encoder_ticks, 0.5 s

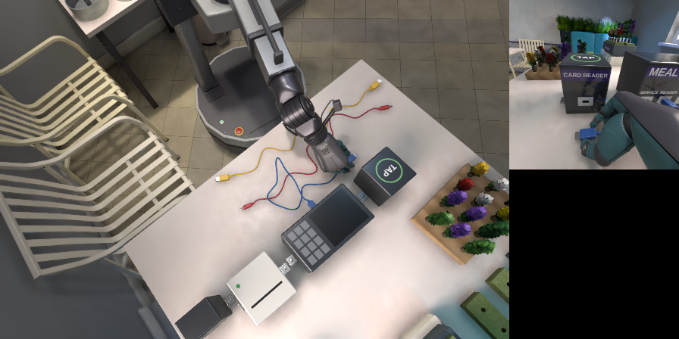R joints 10 85 96 33 -47 1, 753 -6 15, 14 53 -84, 97 -24 0, 9, tips 17 26 122, 16 64 122, 6 36 87, -8 32 78, -18 32 71. Torso joints 570. Base. Camera 953 -325 906, -34 8 -94, 49 87 -10
2160,3019,96,2421,1517,2061,9,17,26,122,16,64,122,6,36,87,-8,32,78,-18,32,71,570,0,0,2048

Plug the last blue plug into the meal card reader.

2159,3018,96,2421,1521,2059,0,15,33,122,15,60,122,6,37,86,-8,32,77,-18,32,71,570,0,0,2048
